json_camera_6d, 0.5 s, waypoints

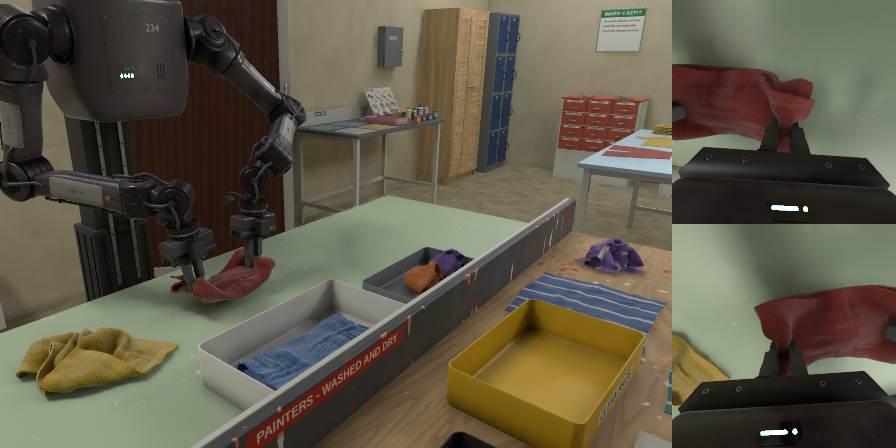R -315 137 1157, 10 92 37, 63 -35 70, 13. L -209 94 1287, -4 98 21, 62 -14 77, 14. Base. Camera 562, 0 -95 -31
{"right": {"position": [-0.315, 0.137, 1.157], "rotation": [-0.773, -0.163, 0.613, 0.626, -0.350, 0.696], "gripper": 0.013}, "left": {"position": [-0.209, 0.094, 1.287], "rotation": [-0.781, -0.160, 0.604, 0.623, -0.137, 0.770], "gripper": 0.014}, "base": [0.000, 0.000, 0.000]}

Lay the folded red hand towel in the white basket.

{"right": {"position": [-0.276, 0.107, 1.096], "rotation": [-0.766, -0.131, 0.629, 0.630, -0.350, 0.694], "gripper": 0.009}, "left": {"position": [-0.168, 0.065, 1.224], "rotation": [-0.780, -0.128, 0.613, 0.626, -0.140, 0.767], "gripper": 0.009}, "base": [0.000, 0.000, 0.000]}
